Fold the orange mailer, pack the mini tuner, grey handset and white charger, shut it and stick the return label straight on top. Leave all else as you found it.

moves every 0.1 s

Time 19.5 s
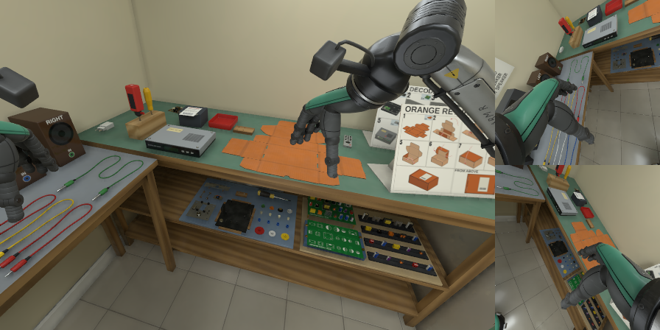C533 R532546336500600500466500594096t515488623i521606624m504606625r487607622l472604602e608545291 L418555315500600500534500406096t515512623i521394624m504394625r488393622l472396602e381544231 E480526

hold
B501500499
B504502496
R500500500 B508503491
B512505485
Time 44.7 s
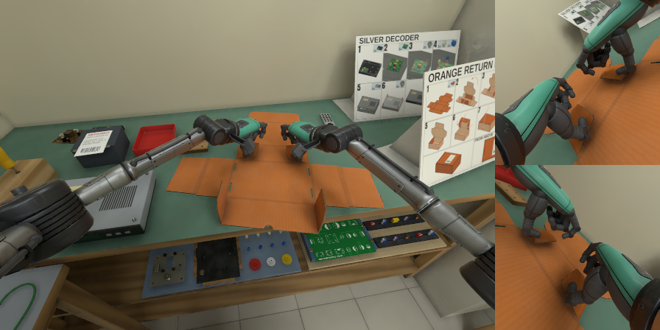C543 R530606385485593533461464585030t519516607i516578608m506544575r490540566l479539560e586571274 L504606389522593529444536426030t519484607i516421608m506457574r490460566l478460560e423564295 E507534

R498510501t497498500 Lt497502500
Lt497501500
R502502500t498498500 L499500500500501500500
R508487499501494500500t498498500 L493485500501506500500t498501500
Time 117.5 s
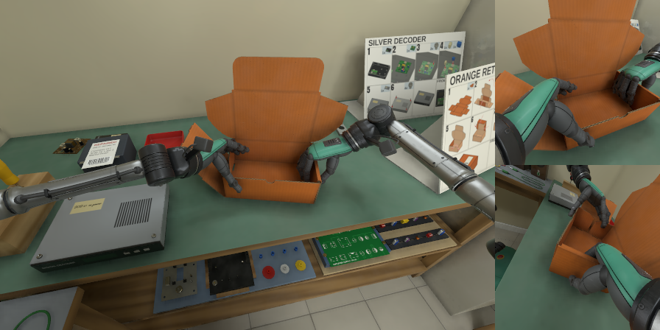C542 R541606349480596480403483516005t518534623i521553625m504555625r488560621l472582609e591561278 L494593352565575508489519402096t515516621i521393624m504391624r487391620l471388597e390552278 E507534

Lt500498501
Ll500498498
hold
R503520498
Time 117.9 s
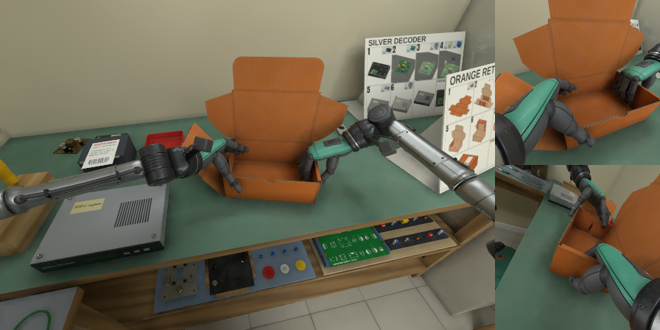C542 R541606349480596480403483516005t518534623i522553625m504555625r488560621l472582609e591561278 L494593352565575508489519402096t515516622i521393624m504391624r487391620l471388597e390552278 E507534

R503522497 Lt501498500
Lr500500501
R503522497
Lt500501500l499498498
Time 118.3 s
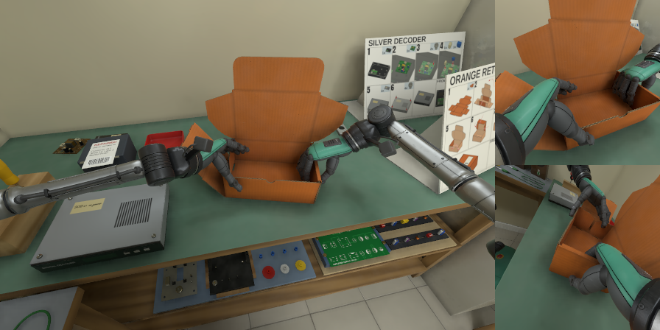C542 R541606349480596481403483516005t518534623i522553625m504555625r488560621l472582609e591561278 L494593352565575508489519403096t516514622i521393624m504391624r488390621l471388597e390552278 E507534

hold
hold
R503510497t499509497i499495498m500498499 Lr499501500
R503499497t500504499i500498499m500499500l501500500
R502498497t501500500i501500500m500500499l500501500
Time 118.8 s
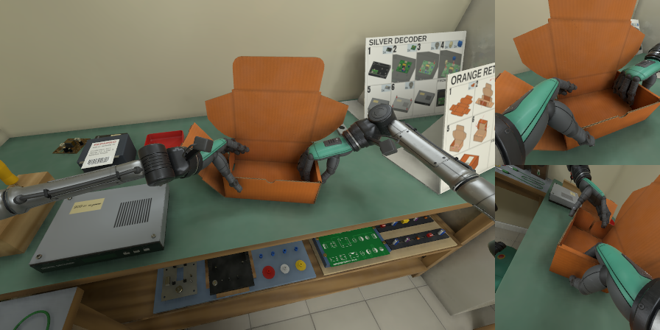C543 R541605348481596479403485516006t517534623i521554625m504556625r488560621l472582609e592560277 L494593351565575508489519402096t515515622i521393624m504391624r488391621l471388597e390552277 E507534

R502499498t501499500i500501500m500501500r500501500 Ll499497497
Rt501498500m500501500r500503500l500502500 Lr499500499
R501499499t501497500i500502500m500502500r500504500l500503500 Ll501500500
R501488499500502500500t500495500i500505500m500505500r500505500l500506500 Lt499499500r499499499l501502502
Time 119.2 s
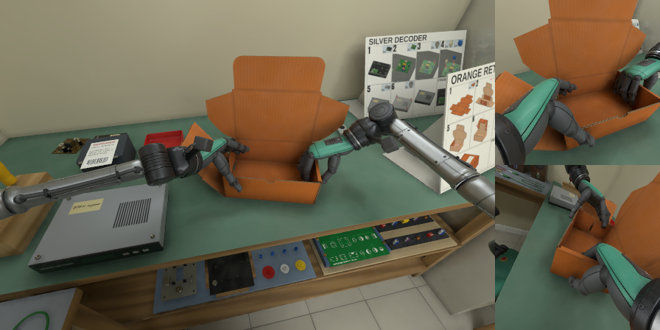C543 R541604347480595477403484517010t518532623i522557625m504557625r488562621l471584609e591560277 L494593351565575508489519402096t515515622i521393624m504391624r488392620l471389597e390551277 E507534

R500473499503503499500t499493501i500513500m500510500r500506500l500507499
R499457499508505496500t498494501i499511500m500509500l502503499 Lr498498500l501502502
R495451499512508493500t498498500m500506500l501501500e525483488 Ll501503502
R485457501513515491500
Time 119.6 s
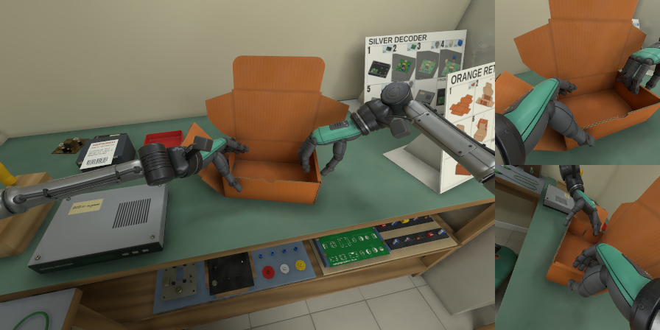C543 R540590348485598488403488523027t516525624i521568625m504567625r488568621l473588610e599556274 L493593352565575508489519402096t515515621i521393624m504391624r488391620l471390599e390551277 E507534

R473471504511521493500t499500500m500501500r500501500l499502499 Ll501503502
R465494506508523496500l500498500 Ll501502501
R464515507507521499500l500495500
R469538506505516502500l500497500
